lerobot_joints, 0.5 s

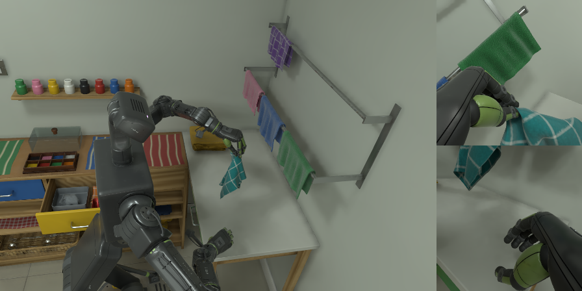R joints 58 61 -110 126 -40 -34 133, 368 -90 251, 18 58 -79, 90 22 37, 39, tips 15 20 124, 21 74 125, 4 74 125, -12 74 122, -28 76 109. L joints 85 51 -66 124 59 -58 43, 490 75 551, 35 -27 -90, -73 52 -44, 0, tips 15 -42 125, 21 -53 126, 4 -50 126, -12 -47 122, -28 -49 109. Torso joints 470. Base. Camera -15 -852 1383, 32 73 -60, 94 -33 10
{"right_j1.pos": 58.1, "right_j2.pos": 61.3, "right_j3.pos": -110.4, "right_j4.pos": 126.4, "right_j5.pos": -40.1, "right_j6.pos": -34.5, "right_j7.pos": 133.4, "right_grip.pos": 41, "right_thumb_x.pos": 14.6, "right_thumb_y.pos": 20.0, "right_thumb_z.pos": 124.3, "right_index_x.pos": 21.1, "right_index_y.pos": 74.2, "right_index_z.pos": 125.3, "right_middle_x.pos": 3.9, "right_middle_y.pos": 74.2, "right_middle_z.pos": 125.4, "right_ring_x.pos": -12.1, "right_ring_y.pos": 74.4, "right_ring_z.pos": 121.9, "right_little_x.pos": -27.7, "right_little_y.pos": 76.3, "right_little_z.pos": 109.4, "left_j1.pos": 85.1, "left_j2.pos": 50.8, "left_j3.pos": -66.0, "left_j4.pos": 123.6, "left_j5.pos": 59.3, "left_j6.pos": -57.9, "left_j7.pos": 43.3, "left_grip.pos": 0, "left_thumb_x.pos": 14.9, "left_thumb_y.pos": -41.6, "left_thumb_z.pos": 125.5, "left_index_x.pos": 21.0, "left_index_y.pos": -53.1, "left_index_z.pos": 126.5, "left_middle_x.pos": 4.2, "left_middle_y.pos": -50.5, "left_middle_z.pos": 125.7, "left_ring_x.pos": -12.5, "left_ring_y.pos": -46.9, "left_ring_z.pos": 121.7, "left_little_x.pos": -28.0, "left_little_y.pos": -49.2, "left_little_z.pos": 109.3, "t1.pos": 470.3, "forward.pos": 0.0, "left.pos": 0.0, "turn_left.pos": 0.0}

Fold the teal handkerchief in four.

{"right_j1.pos": 56.5, "right_j2.pos": 56.0, "right_j3.pos": -102.2, "right_j4.pos": 122.9, "right_j5.pos": -34.0, "right_j6.pos": -26.9, "right_j7.pos": 146.3, "right_grip.pos": 41, "right_thumb_x.pos": 14.7, "right_thumb_y.pos": 19.8, "right_thumb_z.pos": 124.3, "right_index_x.pos": 21.1, "right_index_y.pos": 74.3, "right_index_z.pos": 125.2, "right_middle_x.pos": 3.9, "right_middle_y.pos": 74.3, "right_middle_z.pos": 125.3, "right_ring_x.pos": -12.1, "right_ring_y.pos": 74.5, "right_ring_z.pos": 121.9, "right_little_x.pos": -27.8, "right_little_y.pos": 76.5, "right_little_z.pos": 109.4, "left_j1.pos": 88.1, "left_j2.pos": 52.5, "left_j3.pos": -64.2, "left_j4.pos": 118.3, "left_j5.pos": 73.6, "left_j6.pos": -54.2, "left_j7.pos": 29.2, "left_grip.pos": 0, "left_thumb_x.pos": 17.5, "left_thumb_y.pos": -67.2, "left_thumb_z.pos": 115.0, "left_index_x.pos": 19.2, "left_index_y.pos": -37.3, "left_index_z.pos": 120.2, "left_middle_x.pos": 4.4, "left_middle_y.pos": -43.6, "left_middle_z.pos": 122.1, "left_ring_x.pos": -12.5, "left_ring_y.pos": -47.1, "left_ring_z.pos": 121.7, "left_little_x.pos": -27.9, "left_little_y.pos": -49.9, "left_little_z.pos": 109.3, "t1.pos": 471.0, "forward.pos": 0.0, "left.pos": 0.0, "turn_left.pos": 0.0}
